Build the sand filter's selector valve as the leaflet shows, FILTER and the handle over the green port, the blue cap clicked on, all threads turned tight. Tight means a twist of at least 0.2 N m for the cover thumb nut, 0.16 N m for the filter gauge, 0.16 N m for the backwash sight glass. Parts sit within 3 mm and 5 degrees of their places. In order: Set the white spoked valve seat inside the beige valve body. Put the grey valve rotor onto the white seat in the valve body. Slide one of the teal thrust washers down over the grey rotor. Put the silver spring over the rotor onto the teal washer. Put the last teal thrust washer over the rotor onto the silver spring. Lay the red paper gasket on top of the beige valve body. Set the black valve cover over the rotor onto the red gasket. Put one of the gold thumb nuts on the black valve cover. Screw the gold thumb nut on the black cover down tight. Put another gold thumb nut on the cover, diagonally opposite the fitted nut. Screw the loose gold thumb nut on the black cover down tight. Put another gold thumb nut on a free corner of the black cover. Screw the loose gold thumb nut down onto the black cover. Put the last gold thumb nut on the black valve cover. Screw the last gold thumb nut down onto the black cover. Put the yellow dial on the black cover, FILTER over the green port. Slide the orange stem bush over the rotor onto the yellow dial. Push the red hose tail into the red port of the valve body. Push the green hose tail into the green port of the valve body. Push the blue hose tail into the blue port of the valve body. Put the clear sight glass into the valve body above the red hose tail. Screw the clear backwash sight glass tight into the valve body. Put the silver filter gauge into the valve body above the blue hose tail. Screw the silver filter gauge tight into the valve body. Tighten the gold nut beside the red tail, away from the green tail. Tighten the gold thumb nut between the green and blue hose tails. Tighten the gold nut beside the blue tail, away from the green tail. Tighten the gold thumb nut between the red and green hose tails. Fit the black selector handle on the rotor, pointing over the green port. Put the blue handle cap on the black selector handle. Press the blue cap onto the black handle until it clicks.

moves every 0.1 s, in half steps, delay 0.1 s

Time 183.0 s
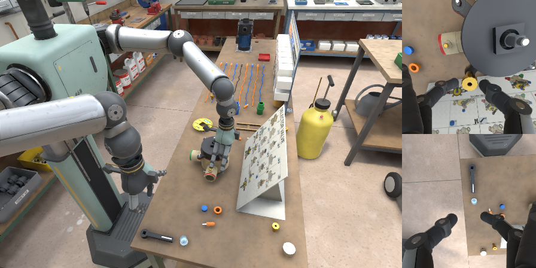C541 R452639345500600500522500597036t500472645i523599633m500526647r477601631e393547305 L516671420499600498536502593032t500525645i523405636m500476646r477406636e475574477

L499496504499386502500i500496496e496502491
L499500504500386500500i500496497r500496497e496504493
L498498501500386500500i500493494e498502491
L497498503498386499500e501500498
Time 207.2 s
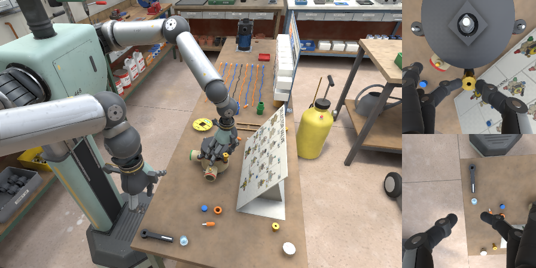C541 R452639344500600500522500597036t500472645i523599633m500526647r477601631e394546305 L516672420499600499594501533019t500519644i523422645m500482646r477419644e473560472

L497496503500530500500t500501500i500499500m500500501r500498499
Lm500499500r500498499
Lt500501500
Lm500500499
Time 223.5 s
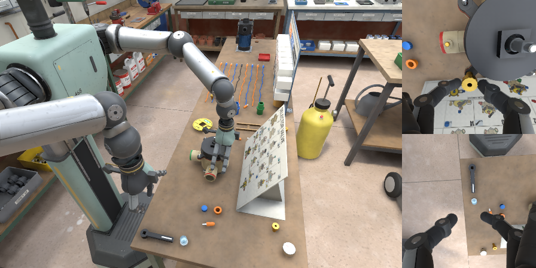C541 R452639344500600500522500597036t500472645i523599633m500526647r477601631e394547305 L516672420499600499538502593024t500523645i523399630m500481646r477401632e475575477

Lt500479491i500502502m500532484r500501501
Lt500471486i500505505m500541475r500504503
L497498503500512500500i500506505m500539476r500506505
L497498503500530500500t500471486i500508507m500540476r500507505
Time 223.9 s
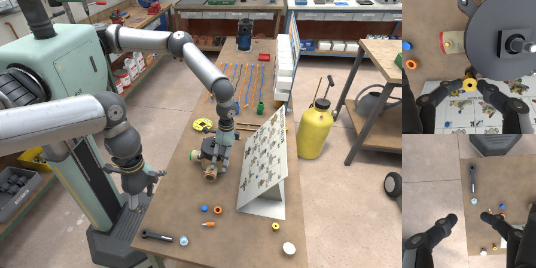C541 R452639344500600500522500597036t500472645i523599633m500526647r477601631e394547305 L516673420499600499539502592019t500520644i523402633m500484645r477404635e475575477

L497496503500544500500i500507505r500507505
L497496503500550500500m500540475e498484493
Re505498503 L499498504499540498500i500504503r500505503
L497496503500520500500i500504503
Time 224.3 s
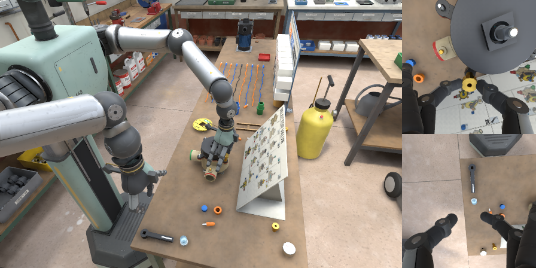C541 R452639345500600500522500597036t500472645i523599633m500526647r477601631e393547305 L516673420499600498566502575018t500520644i523410639m500484645r477411640e475573477

L497498503500506500500
Li500501500r500504502
hold
L497498503500512500500
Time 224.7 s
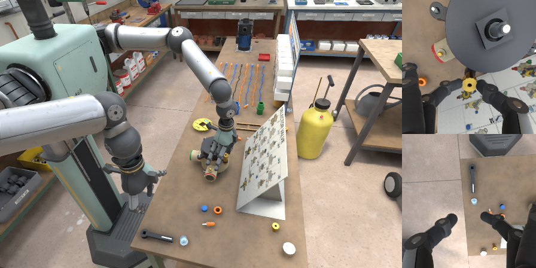C541 R452639345500600500522500597036t500472645i523599633m500526647r477601631e394546305 L516673420499600498569502573018t500520644i523414642m500484645r477415642e475571477

L497498503500532500500r500504502
L497498503501546498500
L497498503501550498500
L497496503500540500500
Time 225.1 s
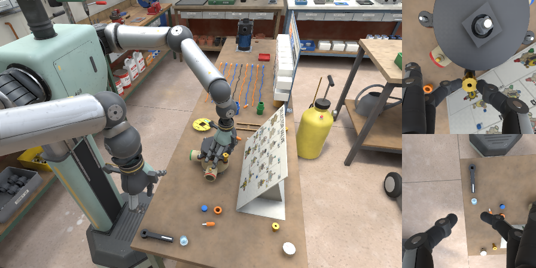C541 R452639344500600500522500597036t500472645i523599633m500526647r477601631e393546305 L516673420499600498584501555018t500520644i523417644m500484645r477419644e474570476

L497496503500522500500r500502501
hold
hold
hold
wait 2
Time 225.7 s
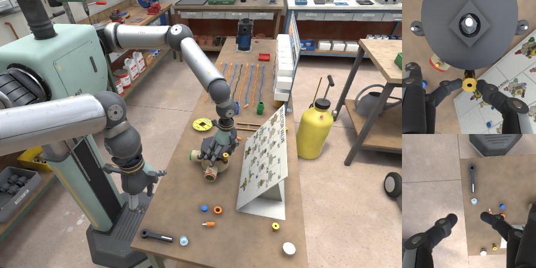C541 R452639345500600500522500597036t500472645i523599633m500526647r477601631e393546305 L516673420499600498590502544019t500520644i523417644m500483645r477421645e474568476

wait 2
L497494503500502500500t500485494i500497498m500523490
Lt500499500i500499500m500501500
L497494503500500500500t500501500m500499500
L497494503
L497494503500500500500t500500499
Lt500501499m500500499r500498499
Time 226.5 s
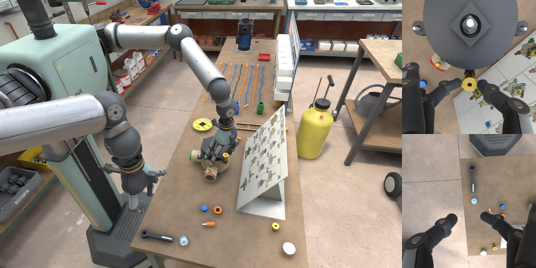C541 R452639345500600500522500597036t500472645i523599633m500526647r477601631e393546305 L516672420499600498589502545024t500522644i523417644m500481646r477421645e474568476

L498498501500498500500t500503500i500497498m500496500r500496498
Lt500504500m500496500
Lt500503500
Lt500501500i500493496r500492495
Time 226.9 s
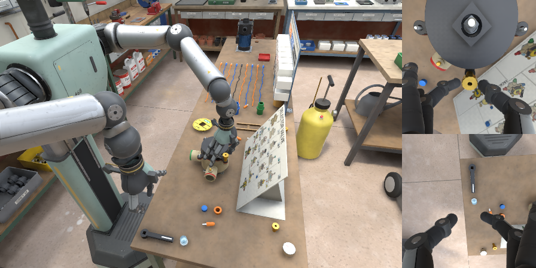C541 R452639344500600500522500597036t500472645i523599633m500526647r477601631e393546305 L516672420499600498589502546028t500524644i523415642m500478646r477418643e474568476

Li500489492m500499500r500487492
Lt500500501i500489492r500487491
Li500491493r500488491
Li500492494m500499501r500492493
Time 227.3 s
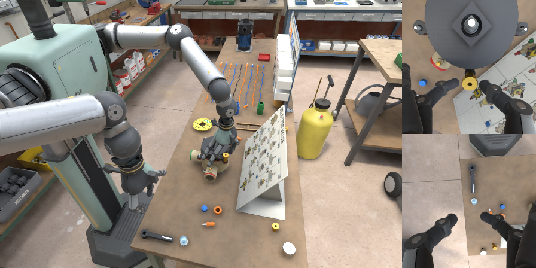C541 R452639345500600500522500597036t500472645i523599633m500526647r477601631e394546305 L516672420499600498589502546031t500525644i523406636m500477646r477407637e474568476

Lr500494495
Lr500496497
Li500499499
Li500498498
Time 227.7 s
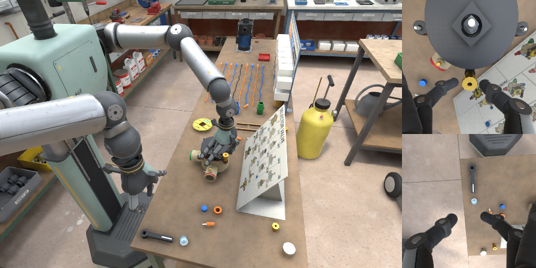C541 R452639345500600500522500597036t500472645i523599633m500526647r477601631e394546305 L516672420499600498589502546032t500526645i523399631m500475647r477398629e474568476

L499482504500494500500t500503500m500497500
L499452504500484500500t500504500
L496426514500474500500i500497497
L494414531500468500500
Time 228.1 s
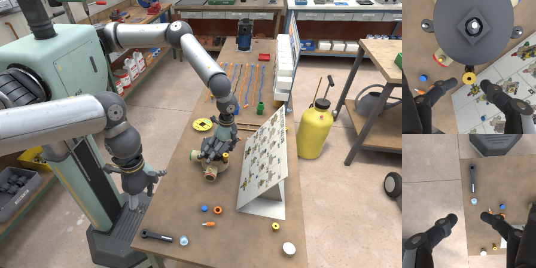C541 R452639344500600500522500597036t500472645i523599633m500526647r477601631e394546305 L516665420499600498585502552037t500528645i523400631m500473647r477397629e474566477

L495426561500466500500
L495452590500464500500
L493480606499464502500e503478594
L494492612499464502500e496480594
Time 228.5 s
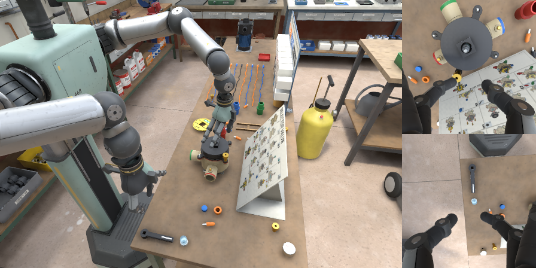C541 R452639345500600500522500597036t500472645i523599633m500526647r477601631e394546305 L515652435500600498569501573039t500529645i523400631m500473647r477397629e476558492

L491498613499464502500e492490595
L492500610499466502500
L492498610500466500500
L492500610502466501500
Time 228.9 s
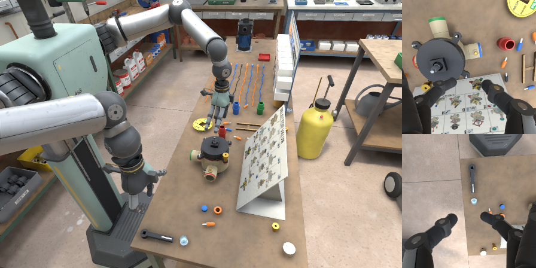C541 R452639345500600500522500597036t500472645i523599633m500526647r477601631e393546305 L514652459499600498547502588039t500530645i523400631m500473647r477397629e474555514

L494500612501464502500
L494498610499464502500
L494498612500464500500e466504576
L494498612502464501500e464502569
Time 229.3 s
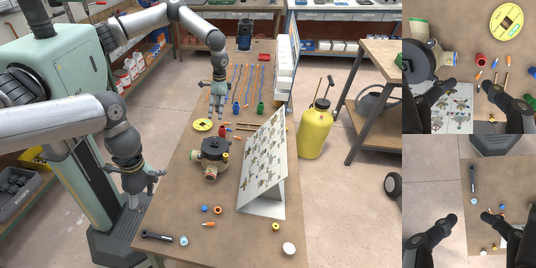C541 R452639345500600500522500597036t500472645i523599633m500526647r477601631e394546305 L513652482499600498522502598039t500530645i523400631m500473647r477397629e467557534

L492500610502466501500e463506563
L493500608500466500500
L493502608500466500500
L493508608502466501500
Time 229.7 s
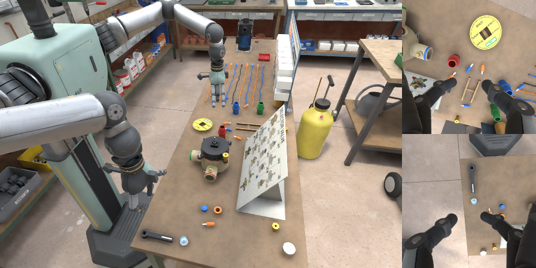C541 R452639345500600500522500597036t500472645i523599633m500526647r477601631e394546305 L512652507499600498495502600039t500530645i523400631m500473647r477397629e458558550

L493516606502466501500
L493524608502464501500
L493532606502464501500e472516530
L495538600500466500500
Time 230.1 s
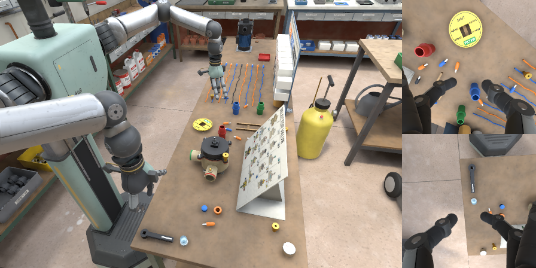C541 R452639345500600500522500597036t500472645i523599633m500526647r477601631e394546305 L511656530499600499470501595039t500530645i523400631m500473647r477397629e449563560

L495542598500464500500
L493546599502464501500
L495546598502464499500
L494546596502466499500
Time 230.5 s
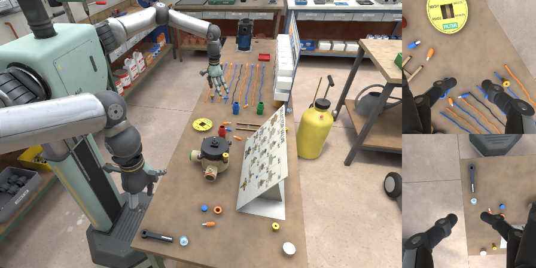C541 R452639345500600500522500597036t500472645i523599633m500526647r477601631e394546305 L510666552499600499445501584039t500530645i523400631m500473647r477397629e444567566

L493546597500466500500
L493544597500464500500
L494542596502466499500
L495542590502468499500
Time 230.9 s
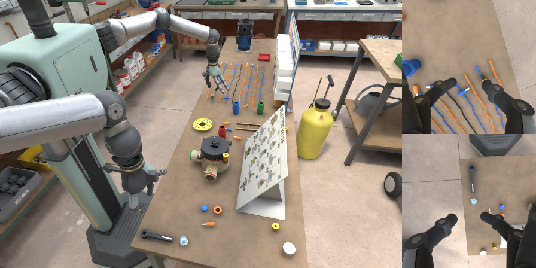C541 R452639345500600500522500597036t500472645i523599633m500526647r477601631e394546305 L509677573499600498425500566039t500530645i523400631m500473647r477397629e443572567

L497540576502472499500
L497536559502480501500
L496534540500488500500
L497532520501496498500
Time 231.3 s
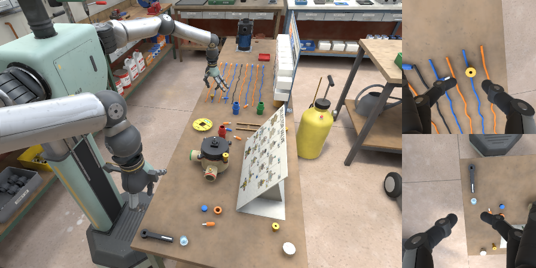C541 R452639345500600500522500597036t500472645i523599633m500526647r477601631e394546305 L509686589498600499414499551039t500530645i523400631m500473647r477397629e447579563

L497524505
hold
L497500497
hold
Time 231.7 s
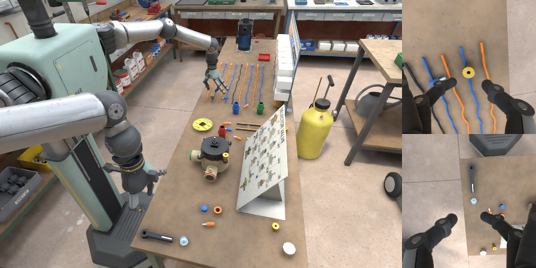C541 R452639345500600500522500597036t500472645i523599633m500526647r477601631e394546305 L509691590499600499414500551039t500530645i523400631m500473647r477397629e449583561

hold
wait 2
L497496495
hold
L497496495
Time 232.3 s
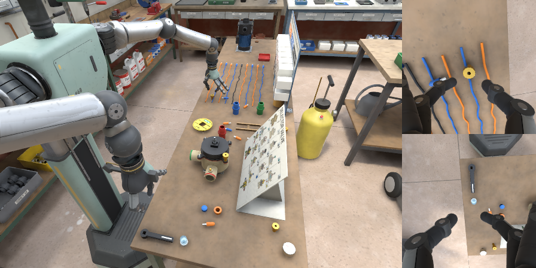C541 R452639345500600500522500597036t500472645i523599633m500526647r477601631e394546305 L509691590499600499414500551039t500530645i523400631m500473647r477397629e448583561

hold
hold
L498498499
L498514499
L498532499
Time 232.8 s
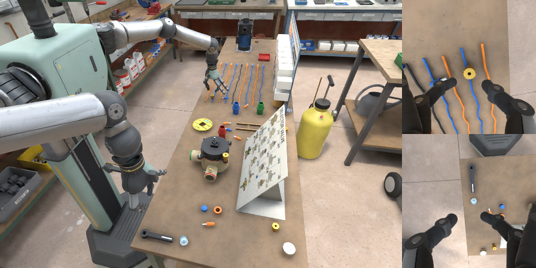C541 R452639345500600500522500597036t500472645i523599633m500526647r477601631e394546305 L509691590499600499414500551039t500530645i523400631m500473647r477397629e448583561

L498540499
L498540499
L498528499
L498514499
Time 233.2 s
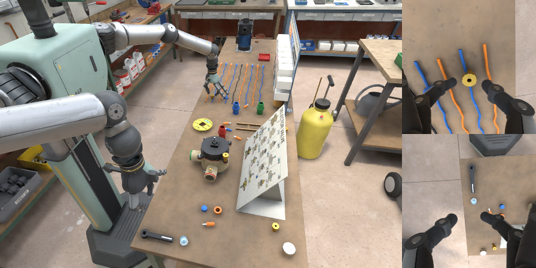C541 R453639345500600500522500597036t500472645i523599633m500526647r477601631e394546305 L509699590499600499414500551039t500530645i523400631m500473647r477397629e451589557

hold
hold
Lt500498500i500498498m500503500
Lt500494500m500506500
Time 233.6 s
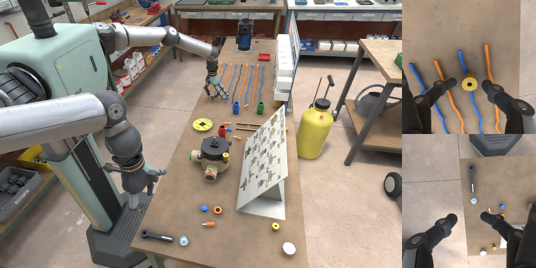C541 R452639345500600500522500597036t500472645i523599633m500526647r477601631e394546305 L509701590499600499414500551039t500530645i523400631m500473647r477397629e452591556

L497498497t500491500m500510500
Lt500489500m500506500
Lt500495500m500506500
Lt500495500m500504500
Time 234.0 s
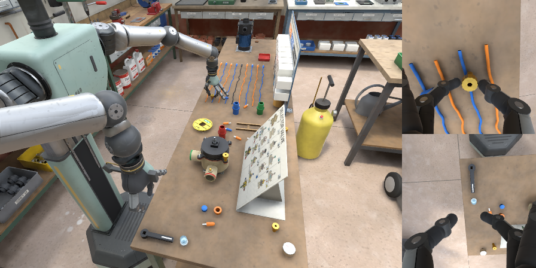C541 R452639345500600500522500597036t500472645i523599633m500526647r477601631e394546305 L509701590499600499414500551025t500523645i523400632m500480647r477397629e452591556

Lt500497498m500509497
Lt500492497i500501500m500515494r500503503
Lt500488495i500504503m500521491r500507506
Li500506505r500508506
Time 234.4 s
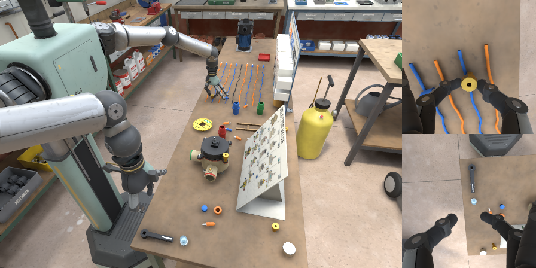C541 R452639345500600500522500597036t500472645i523599633m500526647r477601631e394546305 L509701590499600499414500551021t500521645i523401632m500482647r477398630e452591556

Lt500487495i500505504r500507506
Li500503502r500506505
Li500503502r500507504
hold
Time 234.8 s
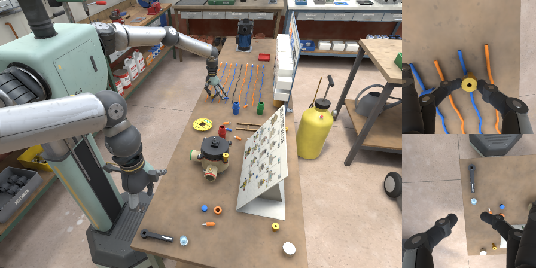C541 R452639345500600500522500597036t500472645i523599633m500526647r477601631e394546305 L509701590499600499414500551019t500520644i523409638m500483646r477406636e452591556

Li500503502r500503502
hold
L498494499
L496486499
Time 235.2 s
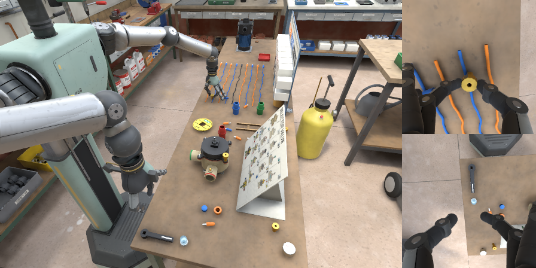C541 R452639345500600500522500597036t500472645i523599633m500526647r477601631e394546305 L509701590499600499414500551019t500520644i523412641m500483646r477415642e452591556

L497472497
L497458497
L496446499
L494440498
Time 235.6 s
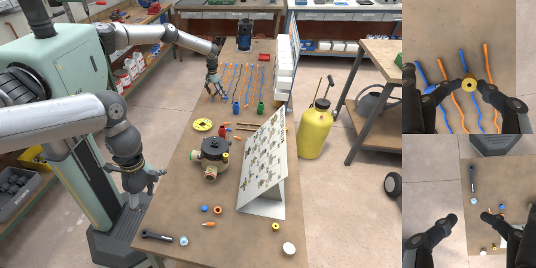C541 R453639345500600500522500597036t500472645i523599633m500526647r477601631e394546305 L509697590499600499414500551019t500520644i523413641m500483646r477414642e450587558

L494444498
L496466499
L499486498
hold
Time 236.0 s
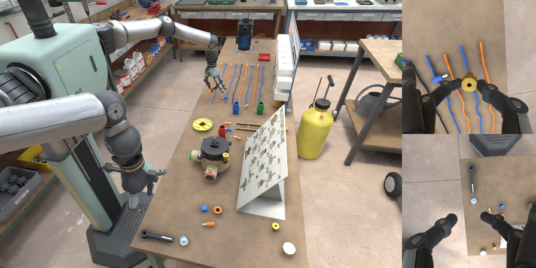C541 R452639345500600500522500597036t500472645i523599633m500526647r477601631e394546305 L508686590500600499414500551019t500520644i523413641m500483646r477413642e447581562

hold
L493492469500508500500
L490484435500516500500e480474520
L488476412500524500500e478470521
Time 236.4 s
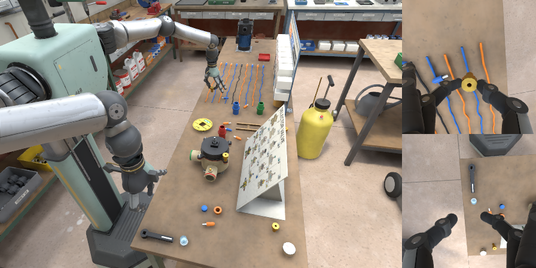C541 R453639345500600500522500597036t500472645i523599633m500526647r477601631e394546305 L508686588499600499415500553019t500520644i523413641m500483646r477413642e446580563

L484476401498528499500e481476518
L486476395498528499500
L488476394498528499500
L488476396499528502500
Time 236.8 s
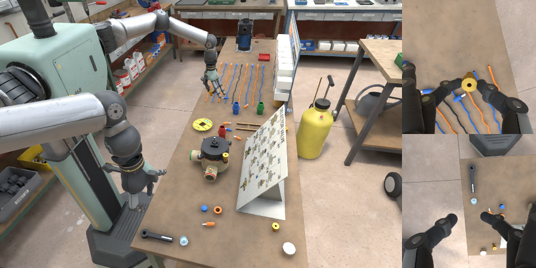C541 R452639345500600500522500597036t500472645i523599633m500526647r477601631e394546305 L506681568500600499427501568019t500520644i523413641m500483646r477413642e441574568

L488474396499528502500
L488474396498530499500
L486476395498530499500
Re503500503 L487476398498528499500e528486478
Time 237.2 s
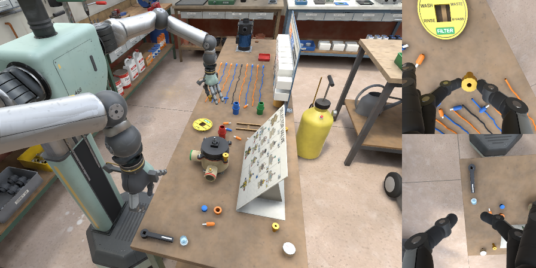C541 R453639345500600500522500597036t500472645i523599633m500526647r477601631e394546305 L504676545499600499443500583019t500520644i523413641m500483646r477413641e442573567

L488474396498528499500e532486471
L487474398498528501500e538484466
Re502502499 L487476398499528502500
L488476396498530499500
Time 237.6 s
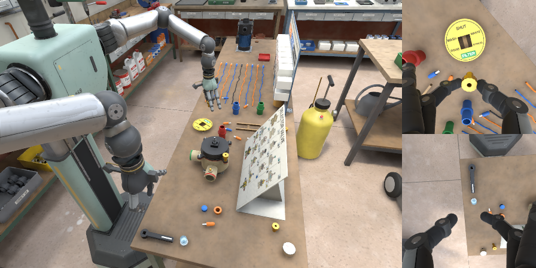C541 R452639345500600500522500597036t500472645i523599633m500526647r477601631e394546305 L502672523499600498462501593019t500520644i523413641m500483646r477413641e447570563

L485476397498530499500
L487472398498528499500
L487476398500528500500e549482438
L488476396500530500500
